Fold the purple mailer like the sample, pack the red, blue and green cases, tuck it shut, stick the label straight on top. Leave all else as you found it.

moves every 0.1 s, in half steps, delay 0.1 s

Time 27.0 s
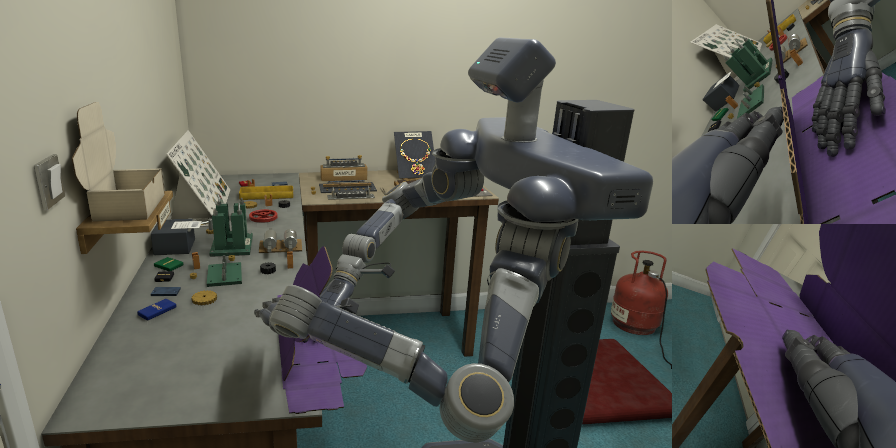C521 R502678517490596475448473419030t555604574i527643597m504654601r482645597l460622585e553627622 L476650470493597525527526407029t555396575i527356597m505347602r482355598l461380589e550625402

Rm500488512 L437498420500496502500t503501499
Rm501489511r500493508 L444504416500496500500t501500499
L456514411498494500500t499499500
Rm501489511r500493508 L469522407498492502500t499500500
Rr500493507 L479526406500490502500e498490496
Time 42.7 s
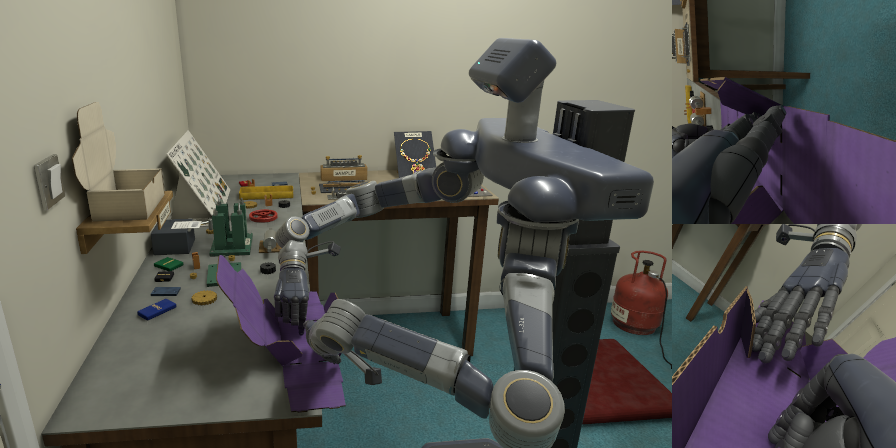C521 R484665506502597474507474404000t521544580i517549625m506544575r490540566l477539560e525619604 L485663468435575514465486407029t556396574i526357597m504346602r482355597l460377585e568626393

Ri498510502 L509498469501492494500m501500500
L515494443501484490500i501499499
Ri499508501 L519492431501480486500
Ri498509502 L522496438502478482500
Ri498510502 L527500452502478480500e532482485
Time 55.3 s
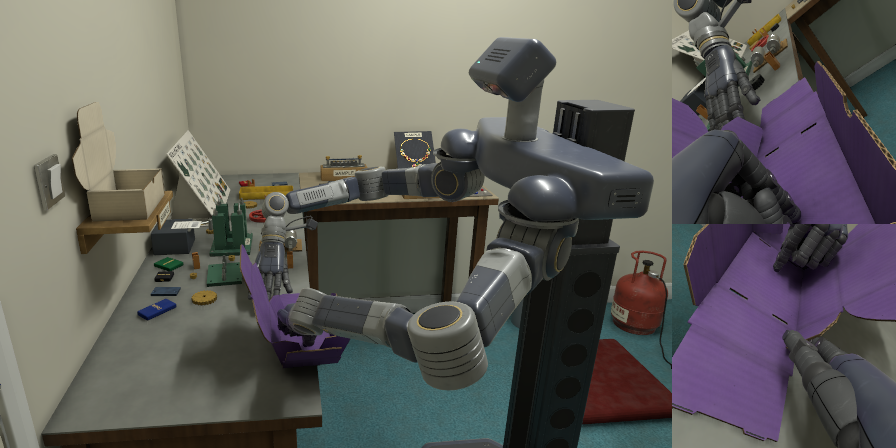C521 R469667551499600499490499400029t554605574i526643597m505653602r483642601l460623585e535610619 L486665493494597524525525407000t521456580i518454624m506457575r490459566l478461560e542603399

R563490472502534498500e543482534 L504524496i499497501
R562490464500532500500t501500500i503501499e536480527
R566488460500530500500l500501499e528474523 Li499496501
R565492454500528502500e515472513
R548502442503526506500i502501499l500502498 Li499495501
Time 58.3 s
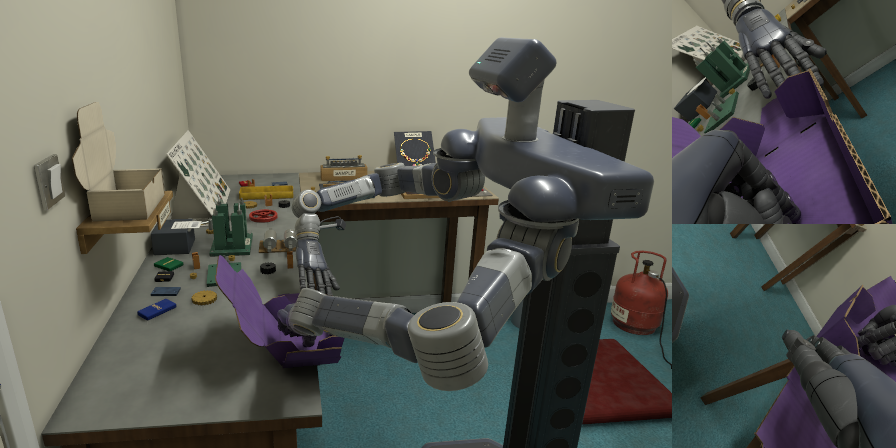C521 R484665551474596488542501409029t555604574i526644597m504653602r483642601l461623585e543611624 L487665493494597524525525406000t521456580i517454624m506457575r490459566l478461560e542603399

R473486471493482529500r497504493e491510491 Li498491502
R483486468491482529500m499501500r500503495 Li498490502
R489488463491484531500r502502498 Li498490502
R491492465492488525500m498500500 Li498489502
R496496482495492514500m498501499 Li498488502
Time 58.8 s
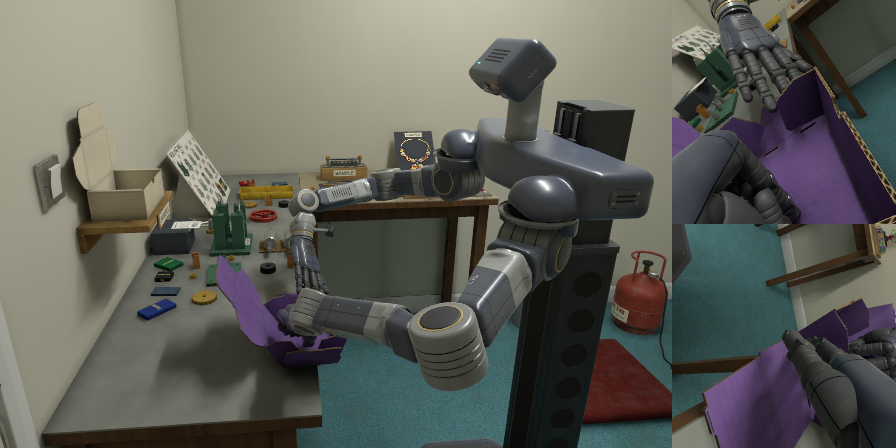C521 R477661541451584476556509418029t555604574i526644597m505653603r482645598l461623585e543615622 L487665493494597524525525406000t521456580i517453624m506457575r490459566l478461560e542603399

Rr500502498 L502524500
Li498487503
Rm499502498
Li498486503
Li497485503
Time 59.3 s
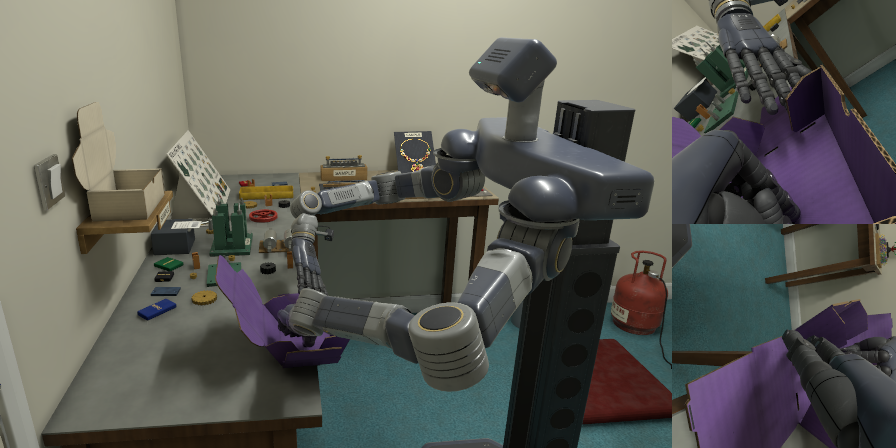C521 R477661540449582473558509419030t555604574i526644597m504654602r482646597l461623585e543616622 L487665493494597524525525406000t521456580i517452624m506457575r490459566l478461560e542603399

R500502500
R498502500m500500499
hold
hold
Rm501502497
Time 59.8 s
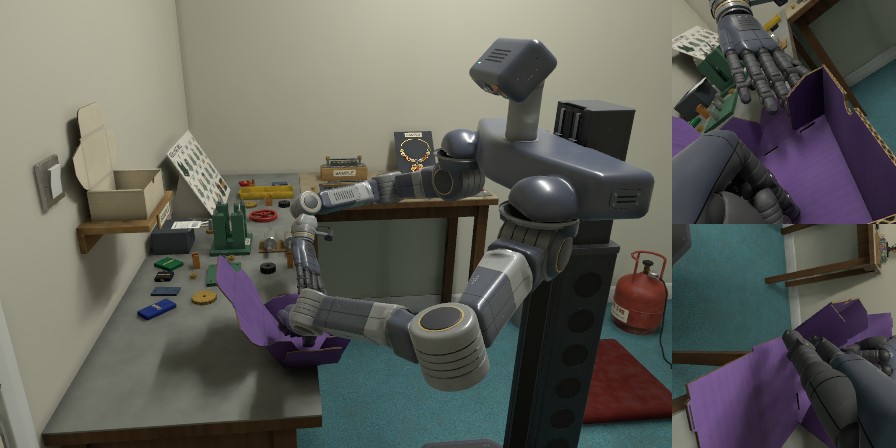C521 R476661540449582473558509419029t555604574i526644597m504652604r482646597l461623585e542616621 L487665493494597524525525406000t521456580i517452625m506457575r490459566l478461560e542603399

hold
R498504480499496508500m501503495
R497506451494490520500m501503495e491516487
R500510442494486520500m500503494e486518483 Li497485503
R504512454497488512500m500504493e485514485
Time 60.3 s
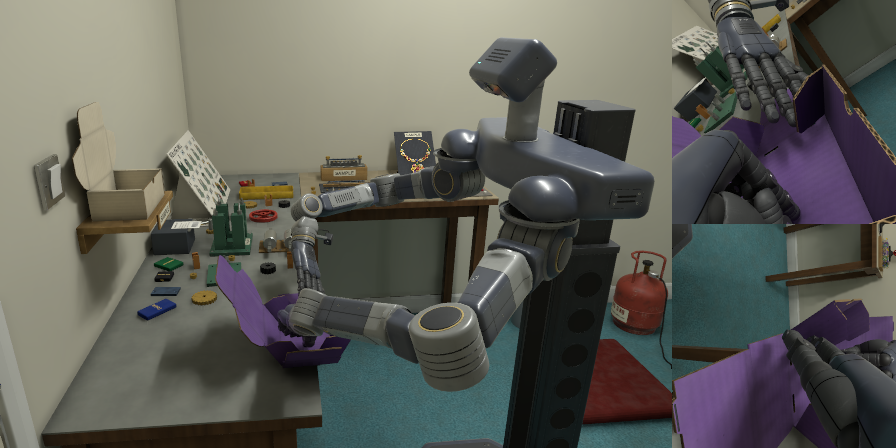C521 R476662533444577469561512421028t555604574i526643597m505652605r482646597l461623585e541619619 L487665493494597524525525406000t521456580i517452625m506457575r490459566l478461560e542603399

R503508488500496502500m500504495
R499498528500508496500i501500499m500503497
R496492562503516490500
R497492578504520484500m500502497e530478527
R501496572504524480500i501501500m500500499
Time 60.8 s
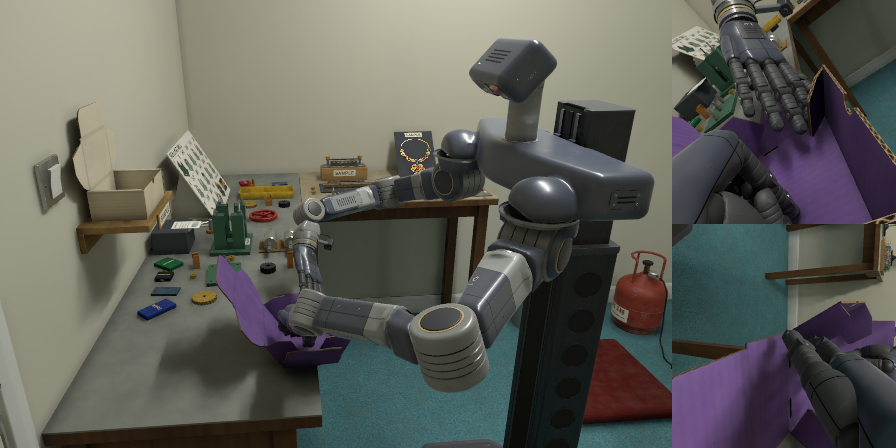C521 R476662538444578472557512419030t555604574i527643597m505655601r482646597l461623585e545617622 L487665493494597525525525406000t521456580i517452625m506457575r490459566l478461560e542603399

R510500559504526476500m500499501
R515502550504528474500i500500501
R516504548504528474500
R516504546504526474500e517476516
R516504546504526474500i500500499
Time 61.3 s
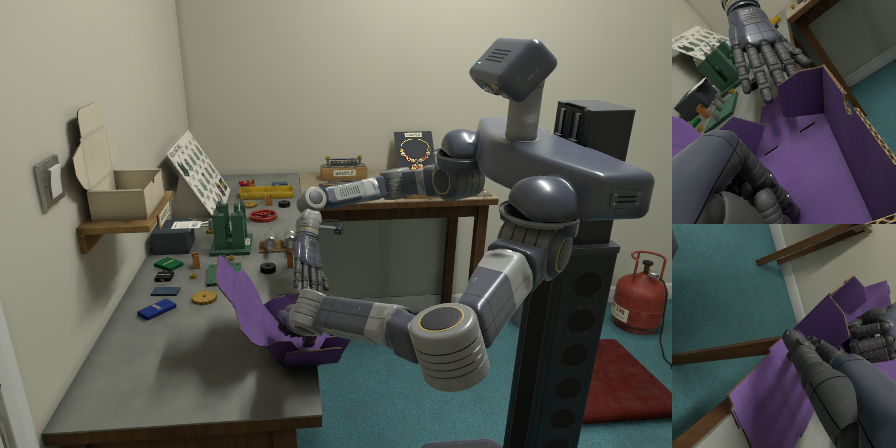C521 R480663553458590487537504407030t555604574i527644597m505654602r482646597l461623585e550612627 L487665493494597525525525406000t521456580i517452625m506457575r490459566l478461560e542603399

R514504544504526474500i500501499
R511502535500526474500i500500499
R504498516496524474500i500499500
R496496498492524475500
R491494487490524475500e482494494
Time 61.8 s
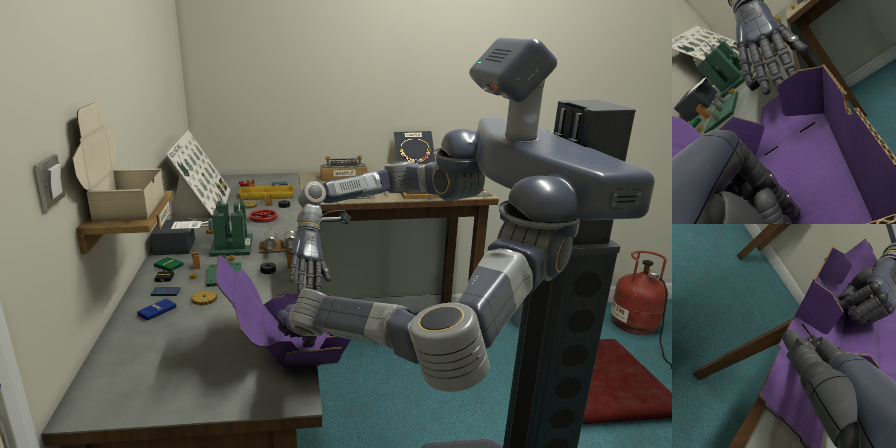C521 R483663562480598495514497401029t555604574i527643597m505654602r482646597l461623585e551609628 L487665493494597524525525406000t521456580i517452625m506457575r490459566l478461560e542603399

R492494483489522473500e479494492
R492494483489522473500
R491494485488524475500i500500501
R491494487488524475500
R491496487488524475500
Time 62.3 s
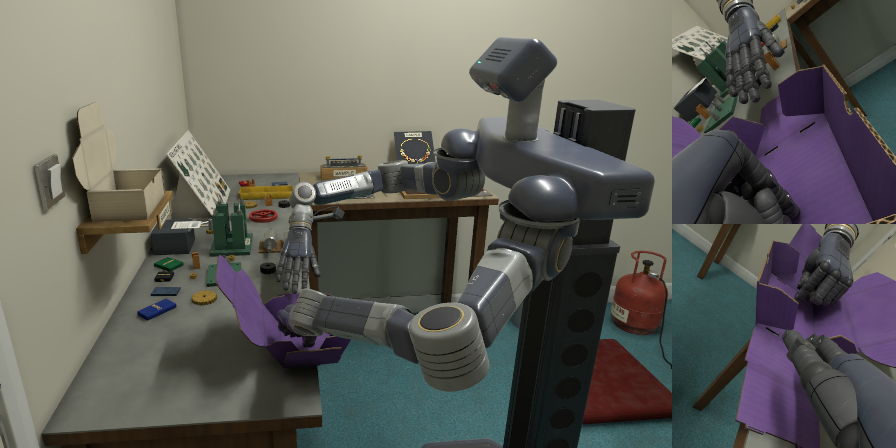C521 R482661557502599486490486401029t555604574i527643597m505654602r482646597l461623585e547609626 L487665493494597524525525406000t521456580i517452625m506457575r490459566l478461560e542603399

R493496485488522475500
R493496485488522475500e490500495
R491496487490524475500i500500499
R491496487490524475500
R493496487488522475500
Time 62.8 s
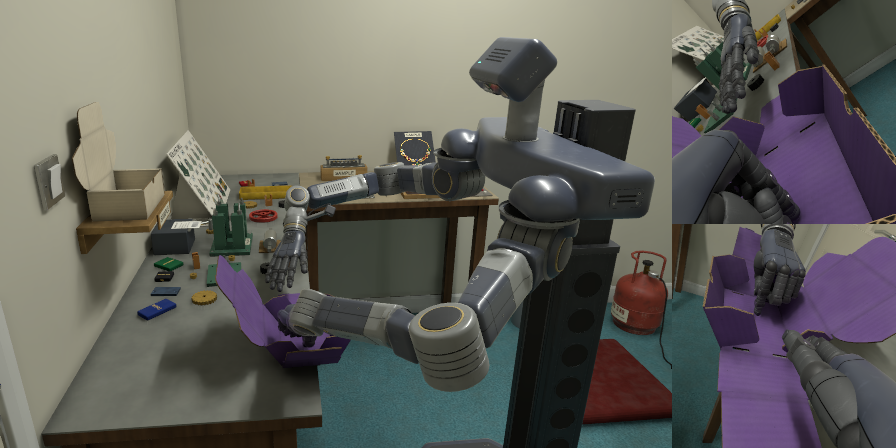C521 R481660553520595475467482407029t555604574i527643597m505654602r482646597l461623585e544610625 L487665493494597525525525406000t521456580i517452625m506457575r490459566l478461560e542603399

R493496487489524473500
R493496487489524473500
R493496487488522475500i500500501
R493496487488522475500e502502500
R493496487488524475500
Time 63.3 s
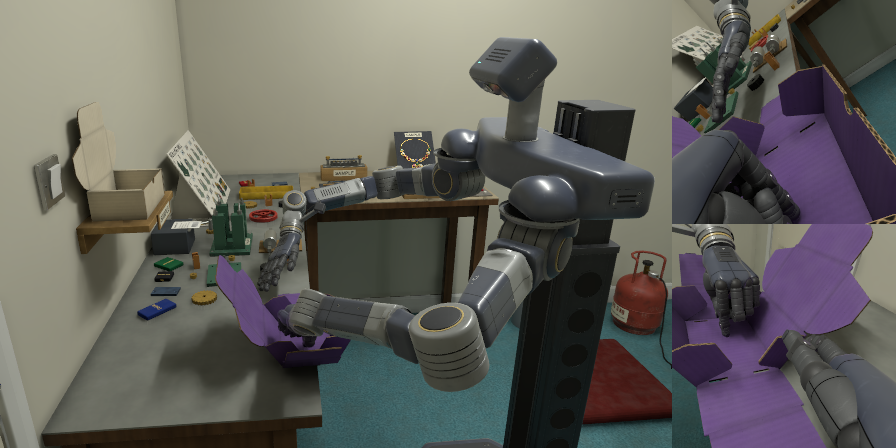C521 R480658549535584459444484419029t555604574i527643596m505654602r482646597l461623585e543613623 L487665493494597525525525406000t521456580i517452625m506457575r490459566l478461560e542603399

R493498487488524475500
R495498487488524475500
R495498487488524475500i500500499
R495498487489522473500
R495498487489522473500e504500502
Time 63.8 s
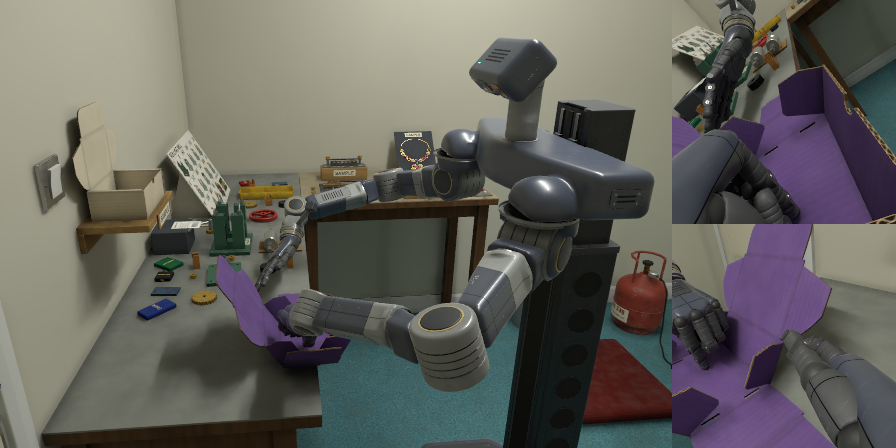C521 R478656544543567440422493437029t555604574i527643597m505654602r482646597l461623585e545615623 L487665493494597524525525406000t521456580i517452625m506457575r490459566l478461560e542603399

R495498487490524475500
R495498487490524475500
R495496485488522475500
R497498488490520479500i500500501
R499498492494516483500
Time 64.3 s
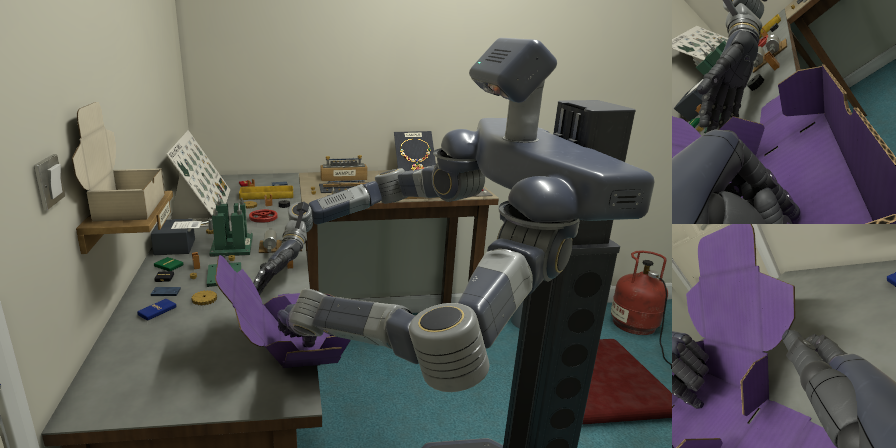C521 R477655539543550424411508455029t555604574i527643596m505654602r482646597l461623585e547616624 L487665493494597524525525406000t521456580i517452625m506457575r490459566l478461560e542603399

R498500496495508489500
hold
hold
Ri500500499
Rr500502498
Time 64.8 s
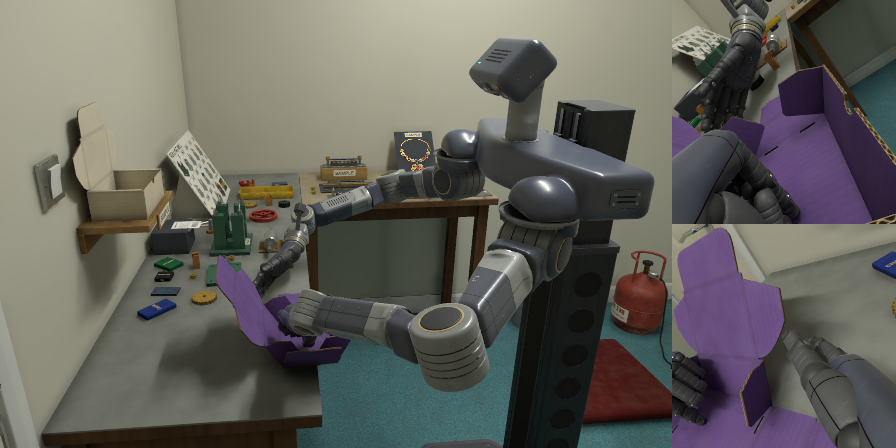C521 R477654538541545421409513460029t555604574i527643597m505654602r482646597l461623585e547616624 L487665493494597525525525406000t521456580i517452625m506457575r490459566l478461560e542603399

Rt507496501i499500500m500499500
Rt527473512i497496504m500498501
Rt527439529i496491508m500488506r502494505l502500500
Rt501409539i496490508m499483506r504491507l505501500 Li498485503
Rt456399527i497491506m499484503r505487507l508501499
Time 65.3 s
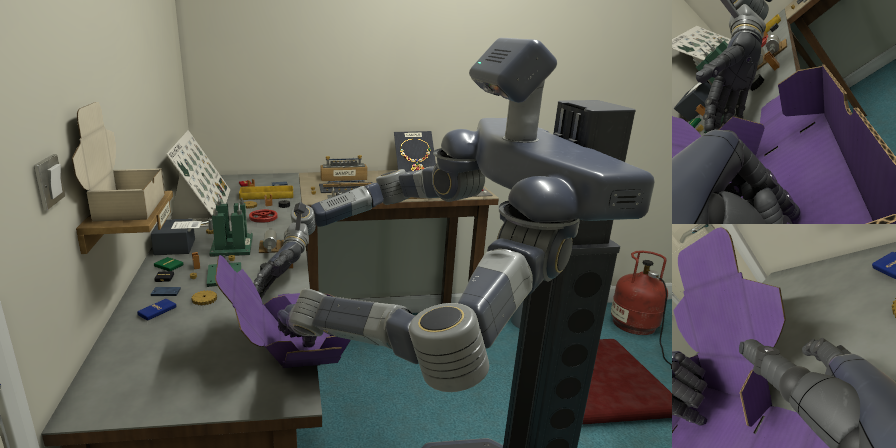C521 R477654538541545421409513460076t582547603i523635604m504641608r484641600l463624585e547616624 L487665493494597525525525406000t521456580i517452625m506457575r490459566l478461560e542603399

Rt437419505r503492503l507501499
Rt449452491m500495499l504501499
Rt474478489m500497500r501497501
Rt490492493 Li497485503
Rt495498497
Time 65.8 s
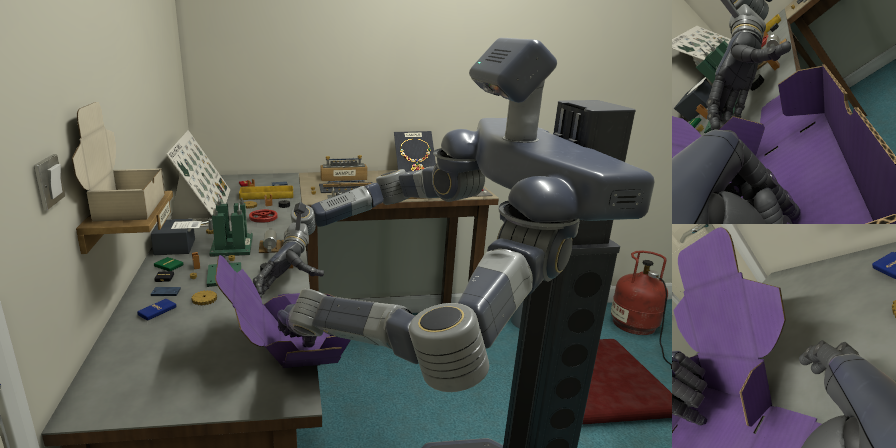C521 R477654538541545421409513460096t516464607i521630607m504631608r488631604l469625583e547616624 L487665493494597525525525406000t521456580i517452625m506457575r490459566l478461560e542603399

R493502485500502500500t499499499
R485508462e475502486
R482510440498502500500e464506476
R483512428e459510470
R502512434498502502500e480514480
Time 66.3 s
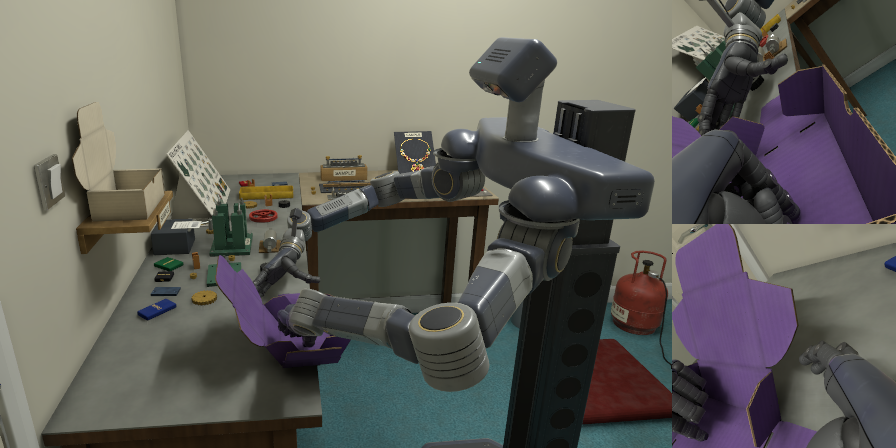C521 R473656527541544420409513461096t515463606i521630607m504630608r488631605l469625583e540617619 L487665493494597524525525406000t521456580i517452625m506457575r490459566l478461560e542603399

R525512450497506508500e506516497
R547514474497510514500e541522516
R561516496496512518500e568530525
R551514495496518518500e568530521
R530508483494526518500e549524511
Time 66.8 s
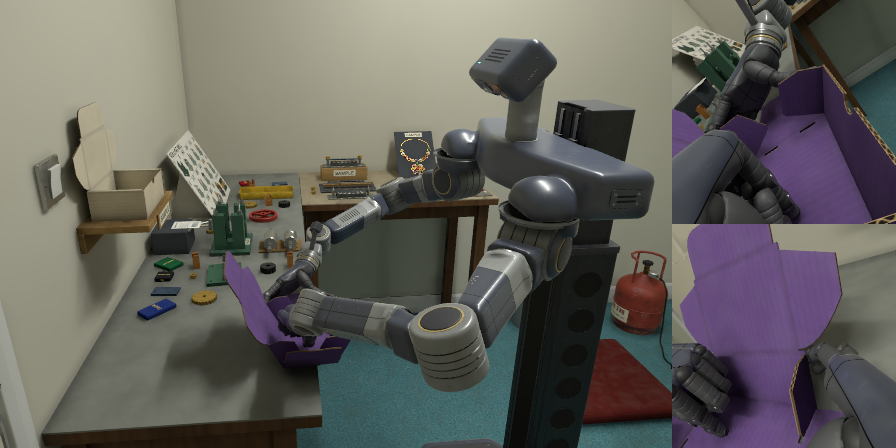C521 R484660519526546415404500470096t515463606i521630607m504630608r488631605l469625583e551624623 L487665493494597524525525406000t521456580i517451625m506457575r490459566l478461560e542603399

R514504479495526514500e528514505
R508504483497520510500e512508501
R503502488498512504500t500501500e504504498
R503502488e498502498
R503504488500502500500t503501500 Li497485503
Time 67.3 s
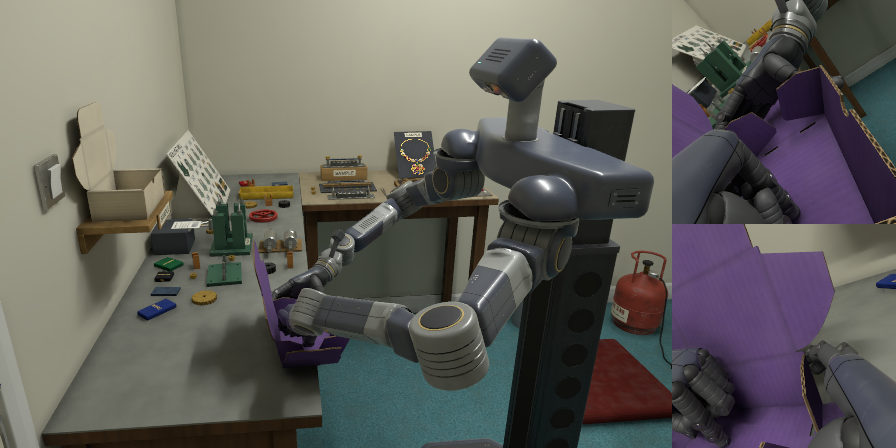C521 R485660517509545411401492485096t512463605i521630607m504630608r488631605l469625583e556626623 L487665493494597524525525406000t521456580i517452624m506457575r490459566l478461560e542603399

hold
Rt504501501
Rt505501502i501499501
hold
R501500490500502498500t503508508i500499501m500492507r500491507l502493508
R499498490500502496500t502512510m500488510r500488510l503490511
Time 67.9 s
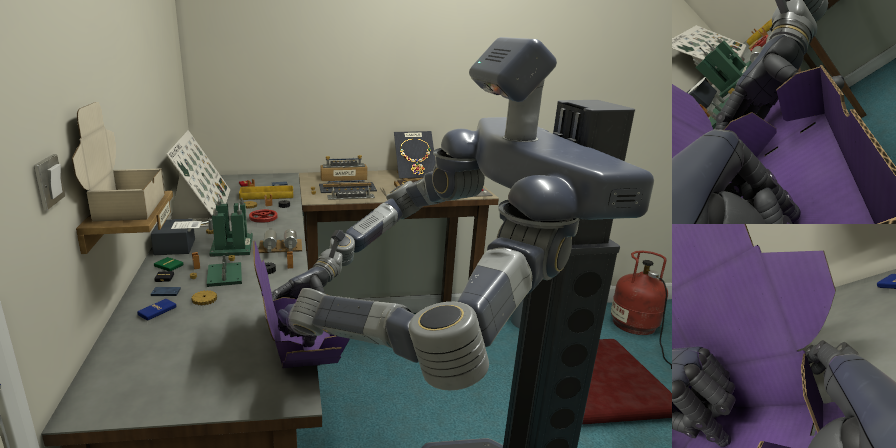C521 R485660517510545411401492485096t513464606i521631606m504630608r488630605l469625584e556625623 L487665493494597524525525406000t521456580i517452624m506457575r490459566l478461560e542603399

R497494490501502494500m500488510r500488509l502490510
R497494490501502492500t504510508m500494504r500495504l501496504
R497494492501502492500t505501501i500499501m500499500r499500500
R497492492501500492500t507501500i500497502m500499499l500501499
R497494494r500501499
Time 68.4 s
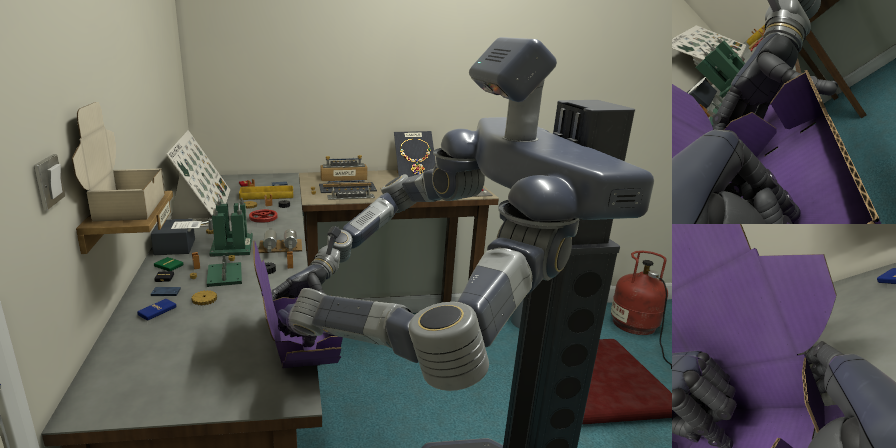C521 R485659516513545412401497484096t510469611i521629608m504619617r487619614l472615594e551620624 L487665493494597524525525406000t521456580i517452625m506457575r490459566l478461560e542603399

R498496496502502496500t505505503i500496503m500497501r500499501l500499500
hold
hold
Rt505504503i501498502
Ri501498501r500499500
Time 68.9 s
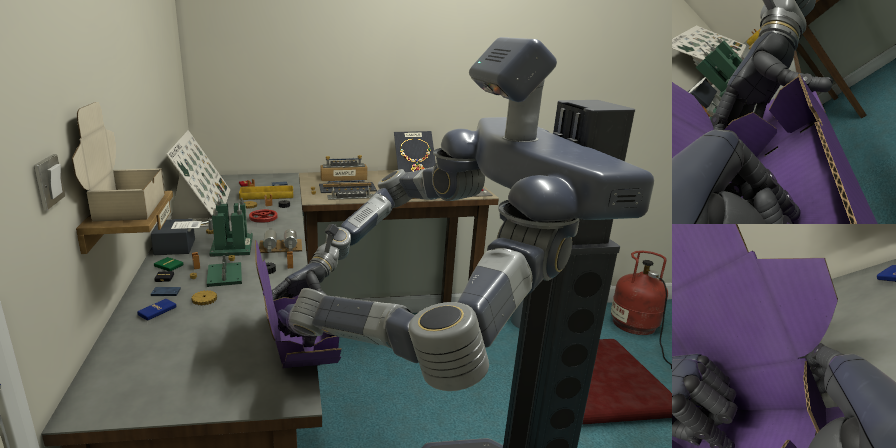C521 R484658516513546412401499484096t510470612i520626610m504617618r487618615l473612597e549617625 L487665493494597524525525406000t521456580i517452625m506457575r490459566l478461560e542603399

Rt505504503i501497501m500498501
Rt505502501i500498501r500499501l499502498
R500500496
Rt502501501i500498502m501497502r500498501l499501499
Rt499501501i501495504m501495503r500497502l499500500
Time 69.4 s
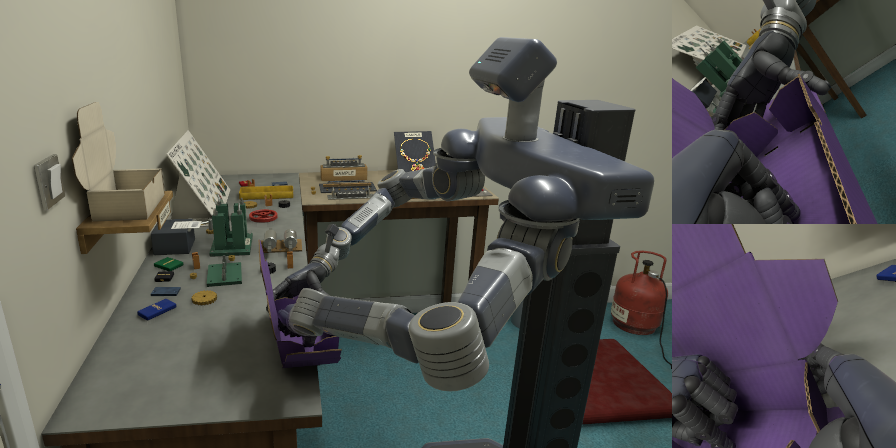C521 R484658516513546412401499485096t513475615i520625611m503617618r487617616l473611597e549617625 L487665493494597524525525406000t521456580i517452625m506457575r490459566l478461560e542603399

Rt499503502
Rt500505502i501495503m500495502r500497502l499501500
Rt500506503i500495503m500494502l499500500
Rt500507503i500495503m500494502r500498501
Rt500507503i500495503m500493502r500498501l500499501
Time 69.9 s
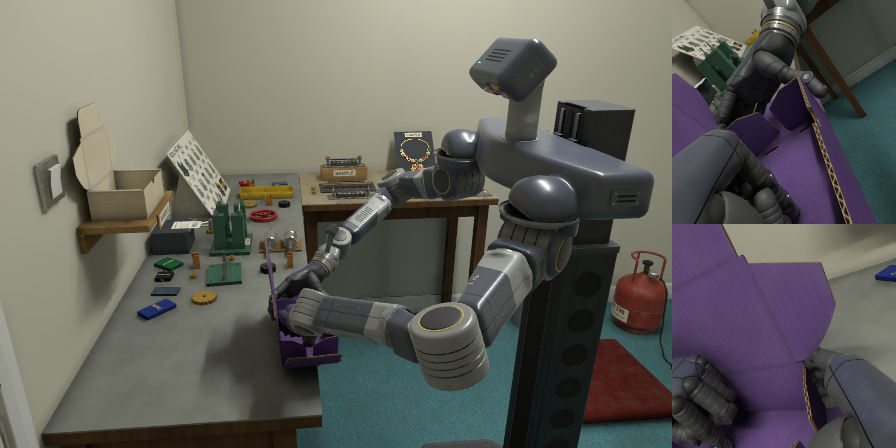C521 R484658516513546412401499485096t511479617i521620615m504613621r488613618l472609599e549617625 L487665493494597524525525406000t521456580i517452625m506457575r490459566l478461560e542603399

Rt501508503i500494503m500492502r500497501l500498501
Rt501509503i500493504m500492503r500497501
Rt501509504m500491503 Ll499501500
Rt500510504i500493504m500491503l500499501
Rt500507503i501495503
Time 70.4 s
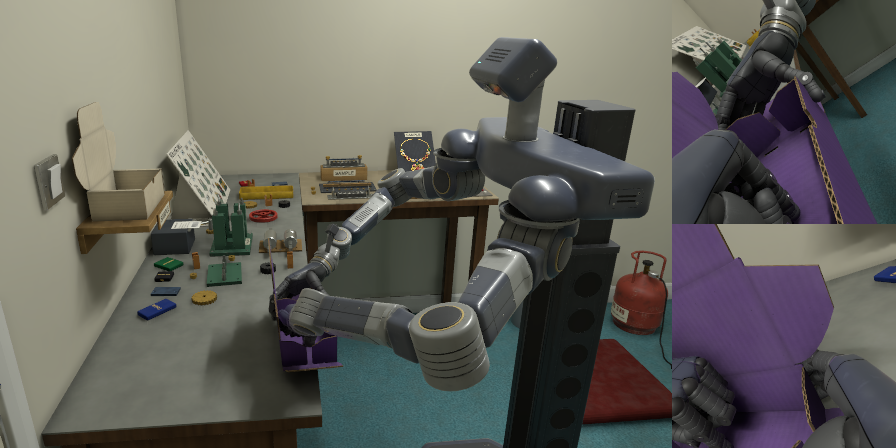C521 R484658516512546412401499486096t511482619i521617617m504611623r488611619l472607600e549617625 L487665493493597524525525406000t521456580i517452625m506457575r490460566l478462560e542603399

Rt501504501i501498501m500495501r500498501 Ll499500500
Rt502501500i501499500m500496501
Rt503499499i500501500m500497501r500499500 L502522502
Rt503497499 L502506502l499499500
Rm500497501 L500484500
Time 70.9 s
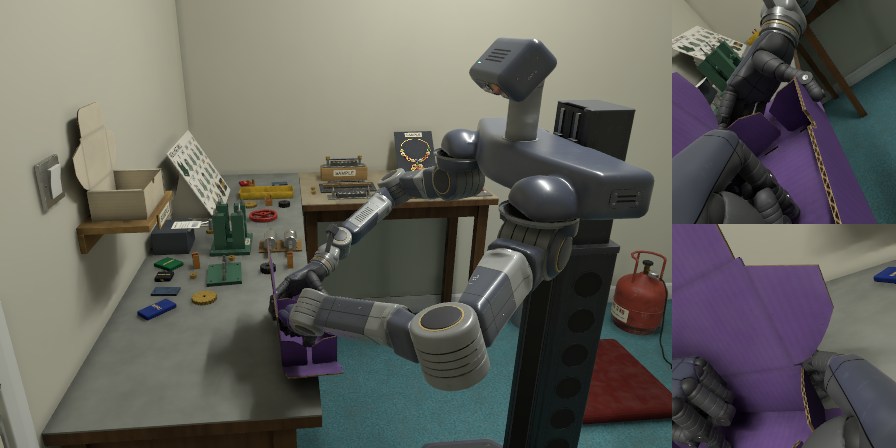C521 R484658516512546412401499486096t512480618i521620616m504611623r488611619l472606601e549617625 L487665493494597524525524406000t521456580i517449625m506457575r490459566l477462559e542602399

Rt502498499i500499500r500501500 L500454500500502500500i498488502e496466498
L502426496500502500500i500501500
Rm500498500 L507416487500504500500i501508498
Rt498502501i501499501 L512418477502504500500i501509498l501500500
Rt497506503i501497502m500496501r500499500 L516426459504506500500e535478473
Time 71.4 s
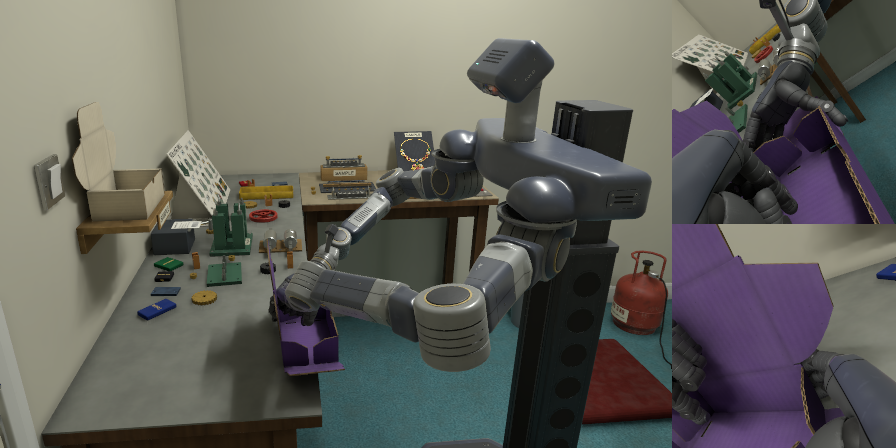C521 R484658516513546412401500485096t514478617i521619616m504611623r488612619l472606601e549616625 L487647490494597524522525406000t521456580i517449626m506457575r490459566l477461559e545593396

Rt497509503i500496502r500498501 L523432444506508501500e545488468
Rt499506502 L526436436506510501500e549498469
Rt499503501 L526440436506510501500e549500472
Rt500499500i500499500r500498501 L521454450506508501500i500499500e534500481
Rt501498500i500501500 L515470467504506500500e523496490
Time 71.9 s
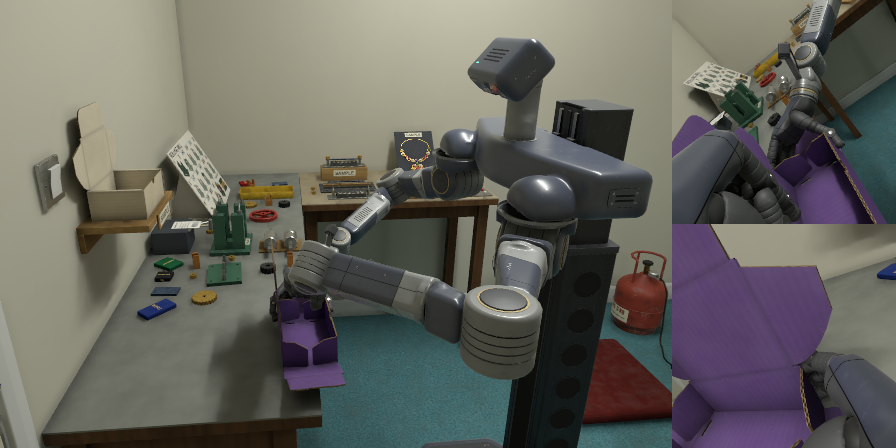C521 R484658516514546412401500485096t512482619i521617617m504611624r487611620l472606601e549616625 L493631476495596529515529406000t521456580i517453624m506457575r490459566l478461559e556591389

Rt502498499m500497501 L508484483
Rt502498499i500500501 Li500498501
Rm500498500 Li500498501
hold
hold
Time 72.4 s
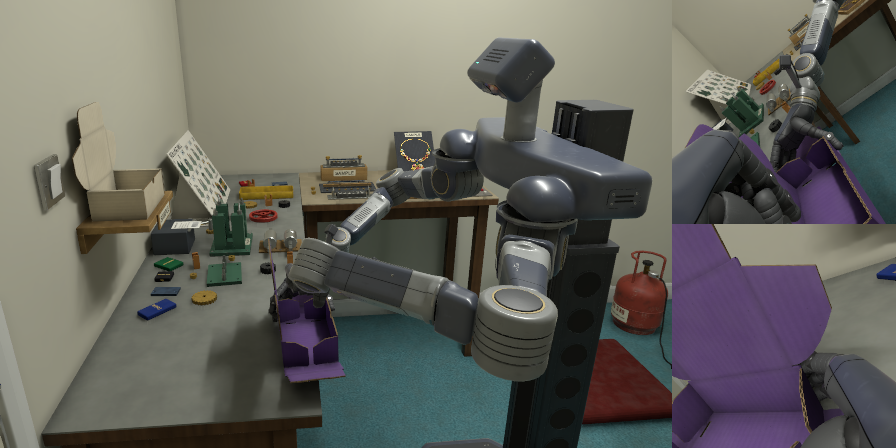C521 R484658516513546412401500485096t514479618i521618617m505610624r488610620l472606601e549616625 L494628473496595530513531406000t521456580i518453624m506457575r490459566l478461559e559590387

Ri500499500
Lt500500502i499497501
Lt500500513i498484504m500499510r500501504l500501501
Lt497514535i500470504m499492529r500501521l501503513
Lt495542541i501452500m498465546r498478548l499492536
Lt495553527i503462498m498446538r496442550l495460546
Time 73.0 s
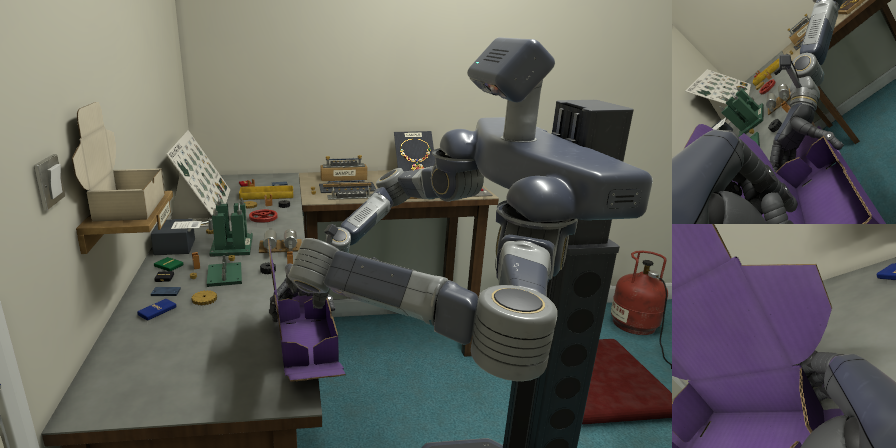C521 R484658516514546412401500485096t514478618i521617617m505610624r488610620l472606601e549616625 L494628473496595530513530406004t519462606i517432629m505453596r490462581l479464568e559590387

Lt498537509i502472495m499453519r497441531l493438529
Lt499519499i503487497m500474503r500461507l496445505
Lt500508498m500486499r501483498l499473495
Lm500492500r501490498l500489495
Lm500495500
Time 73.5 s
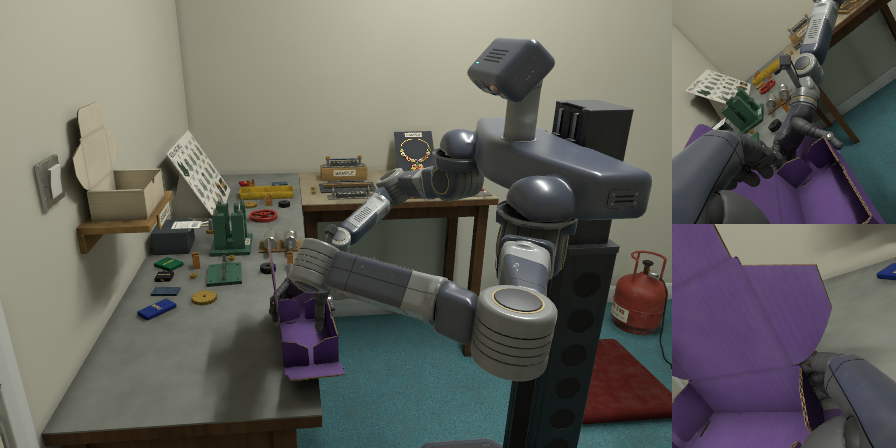C521 R484658516514546412401500485096t514478618i521617617m505610624r488610620l472606601e549616625 L494628473496595530513530406096t515511623i521395625m504397625r487397623l472399604e559590387

Rt501500500
hold
hold
hold
hold
hold
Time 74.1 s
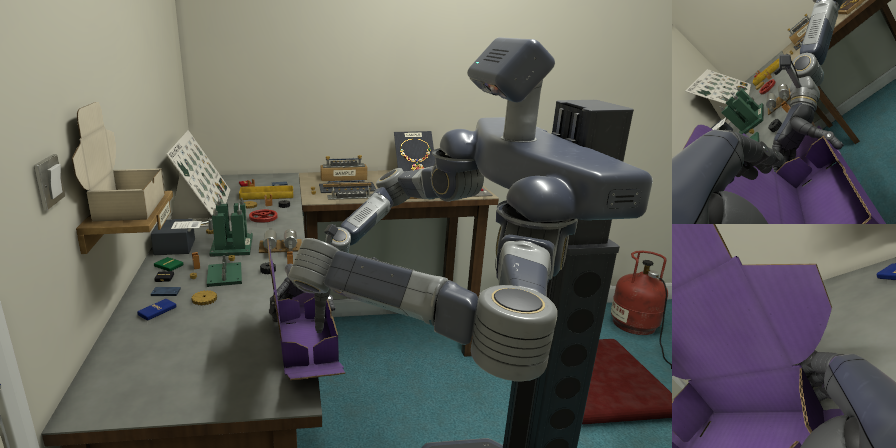C521 R484658516514546412401500485096t515478618i521618617m505610624r488610620l472606601e549616625 L494628473496595530513530406096t515512623i521396625m504394625r488393622l472395602e559590387

hold
hold
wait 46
L512506479502494500500t500489502i500505501m500505500r500505500l500504502
L522514454504488500500t500482502i500512501m500512500r500512500l500509505
L533524429504480502500m500512500r500512500e585524474
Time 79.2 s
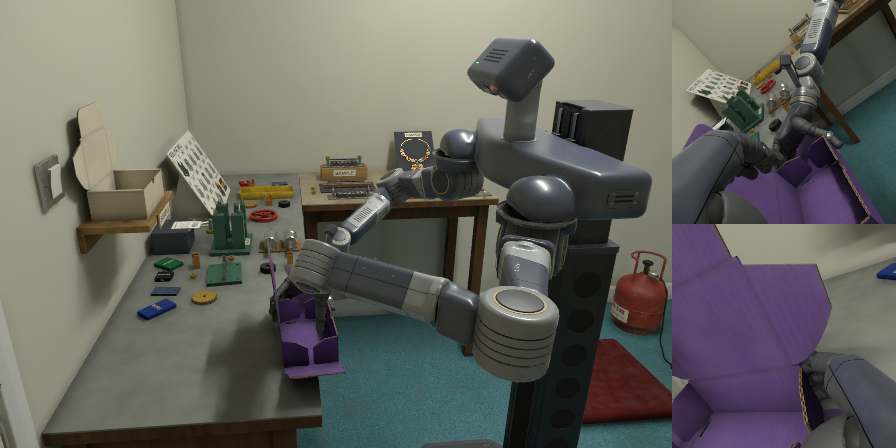C521 R484658516514546412401500485096t515478618i521617617m505610624r488609620l472606601e549616625 L495630470495595531516531406093t515506624i521400626m504397625r488396622l472398603e565592385

L538530413504476502500t500489500i500507499m500512500r500512500l501506503e603520476
L541530405506474501500t500489500i500507499m500512500r500512500l501510503e610530484
L541532407506472501500t500487500i500510500m500512500r500512500l501511502e611532494
L538536413506470503500i500510500m500512500r500512500l500511501e608532504
L537542423506468503500t500498500i500511500m500510500r500510500l500511500e603536514
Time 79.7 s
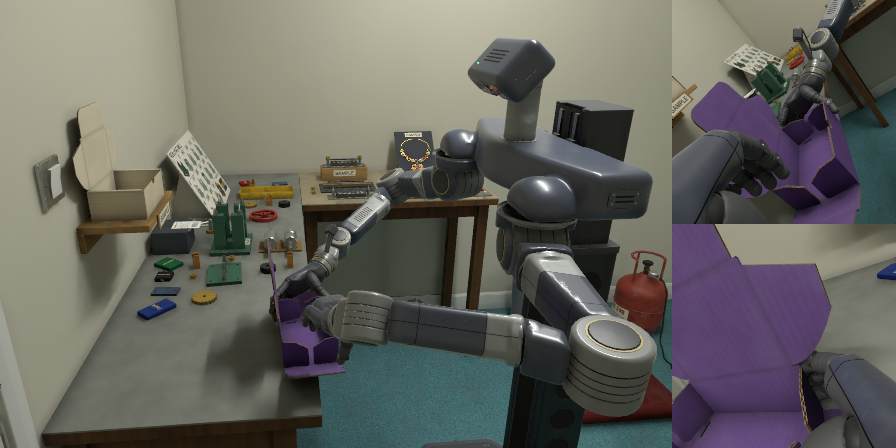C521 R484658516514546412401500485096t515478618i521617617m505610624r488609620l472606601e549616625 L505638446485593533538537415053t515485625i521416626m504417625r488417622l473414609e595600382

L533550447506468505500t500498500i500504500m500505500r500505500l500506500e590544523
L527556470507466507500i500505500m500503500r500503500l500504500e582548530
L523560486509466507500t500493498i500504499m500502499e575548535
L518558496509468507500t500499500i500503500m500501500
L500554518513478511500
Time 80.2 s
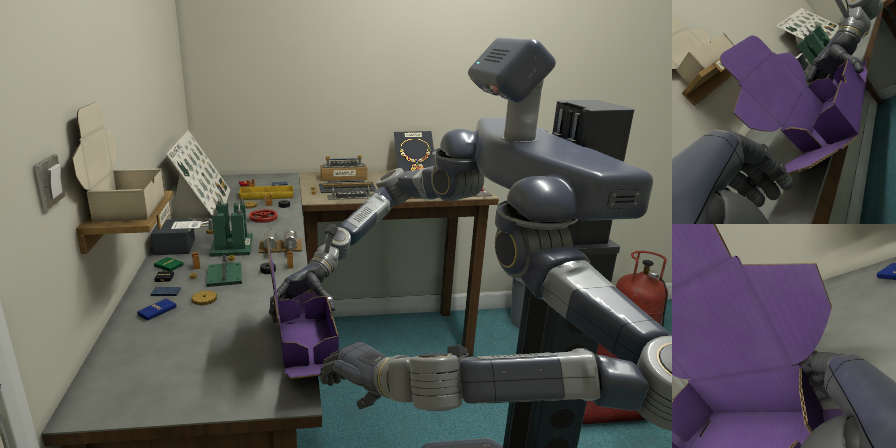C521 R484658516514546412401500485096t515478618i521617617m505610624r488609620l472606601e549616625 L512653435470589534560545434038t515479624i520426625m504426625r488425622l473423609e618614391

L480544538515494515500
L474512540513512511500
L480478538507528507500
L485460535504534504500e434492472
L487458535504536502500e427484469
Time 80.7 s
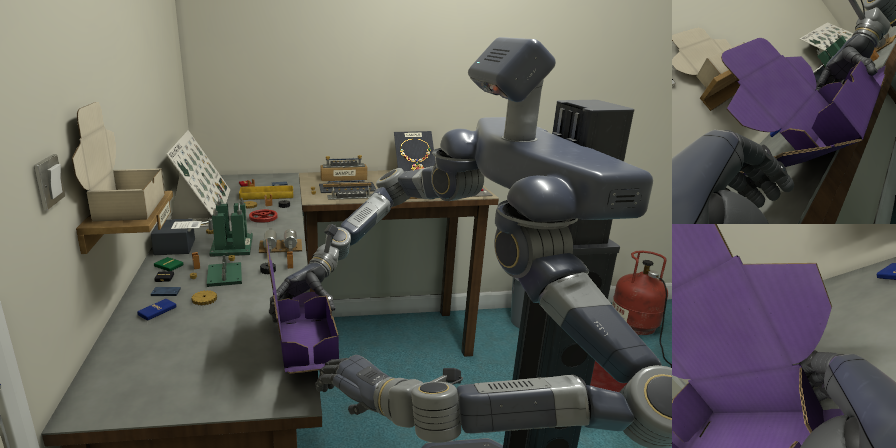C521 R484658516514546412401500485096t515478618i521618617m505610624r488609620l472606601e549616625 L507656444465582545550557436040t515481625i520426626m504425625r488425622l473423609e610625392

L485462533502538502500e420484472
L483470535502538502500e416490480
L478482536506536503500e413498490
L474492538508534503500
L476490544508528501500
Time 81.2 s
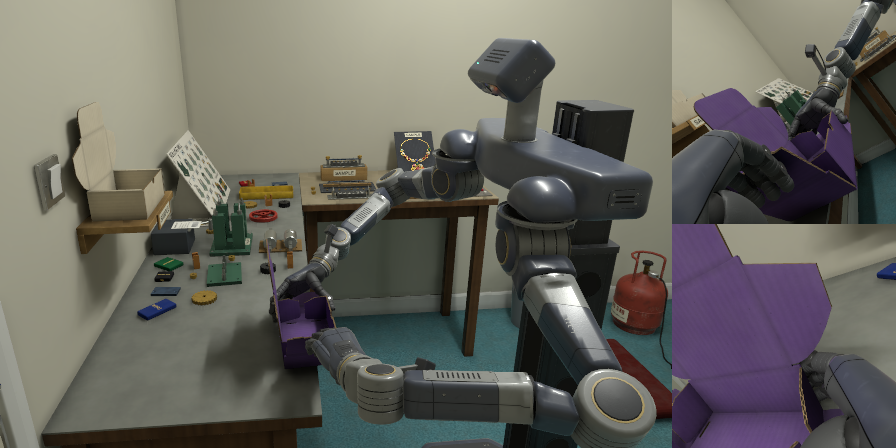C521 R484658516514546412401500485096t515478618i521618617m505610624r488609620l472606601e549616625 L503649453480580557527560425040t515481625i520426626m504425625r488425622l473423609e592622388

L479486552508522501500
L481484554508516503500
L483486553508512503500e452524522
L489494549506508501500e464524523
L494502546502504500500
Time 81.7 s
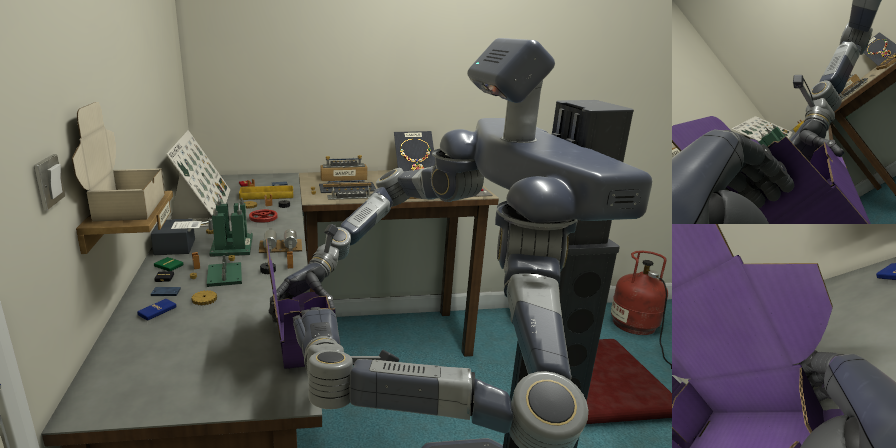C521 R484658516514546412401500485096t515478618i521618617m505610624r488609620l472606601e549616625 L497645468491575566510567426040t515481625i520426626m504426625r488425622l473423609e572627393

L494512542496500502500
L494520538494500499500
L495524532488500499500i501497500
L494526526480498498500
L494522518472498497500e467458489
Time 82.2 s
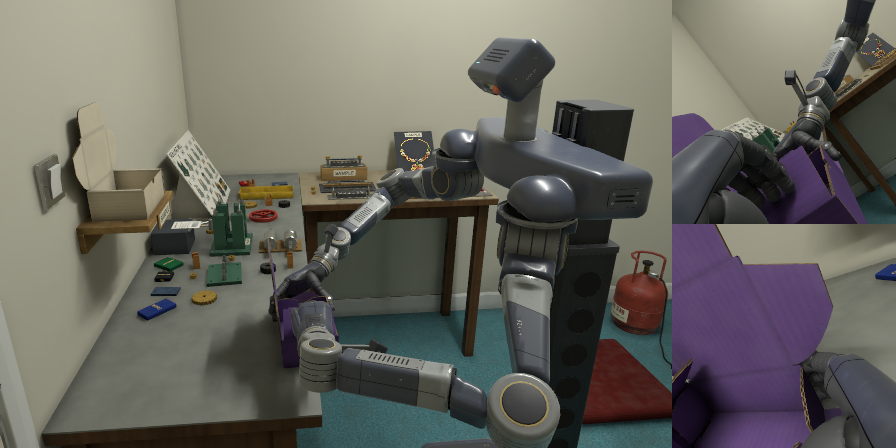C521 R484658516513546412401500485096t514478618i521618617m505610623r487610620l472606601e549616625 L495650478493579561510562422040t515481625i521426626m504427625r488425622l473423609e567627394

L497518514466500497500m500498501e461440484
L497514512464500497500i499501500e455434490
L497512510464500495500e452432495
L499508508470500495500
L499506506478500498500
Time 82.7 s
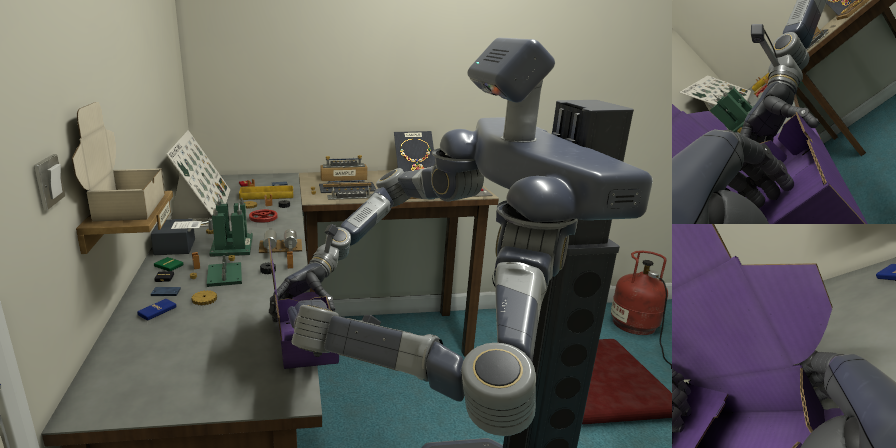C521 R484658516513546412401500485096t514478618i521618617m505610623r487610620l472606601e549616625 L493655480496594534512534407041t515481625i521426625m504424626r488425622l473423609e555610392

Lm500501500
hold
Li501500500
Lm499502500
L502502500496500500500t500495500m500501500r500504500l500505500
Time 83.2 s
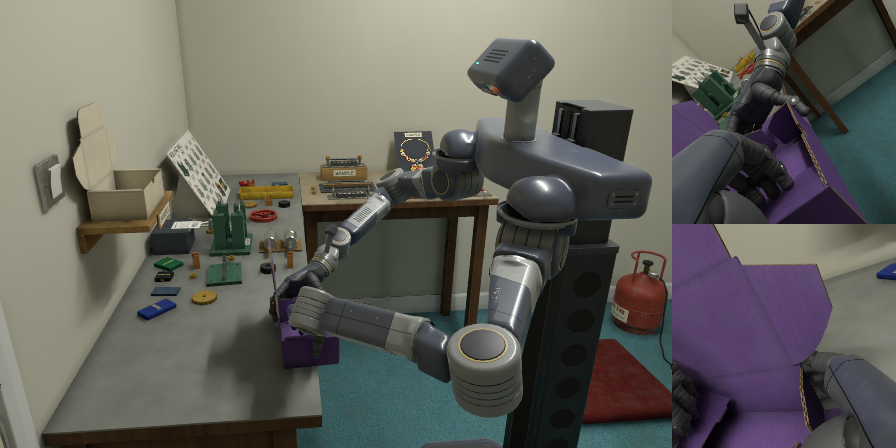C521 R484658516513546412401500485096t514478618i521618617m505610623r487610620l472606601e549616625 L493655481497596528512528405041t515481625i521425625m504424626r488425622l473423609e554607392

L502508502486498499500t500494500r500505500
L502514504474498496500t500494500r500505500l500506500
L502514504468498495500t500494498i499504499m500502499l500502500e456438518
L502514504468500497500t500494498i499505499m500503499r500501500e456432522
L504510502470500497500t500493498i500505499r500501500l500501500
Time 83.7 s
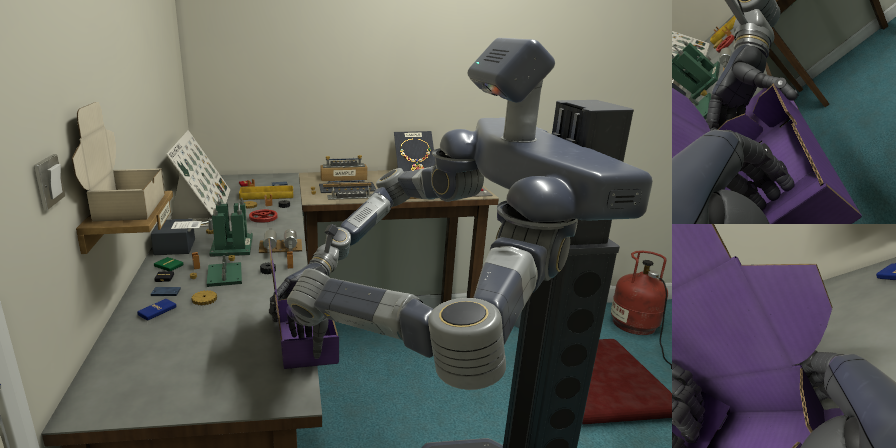C521 R484658516513546412401500485096t514478618i521618617m505610623r488610620l472606601e549616625 L493658481499600506513506401033t515475624i521428625m504427625r488430622l472429609e545594395

L504508500474500496500m500502500r500502500
L502506496t501493499i500503500m500502500r500501500
L503504494t501493499i500503500r500501500
L505500490504500500500t501493499i500504500m500502500r500502500l500501500
L505500490508500503500t500493499i500505500m500502500
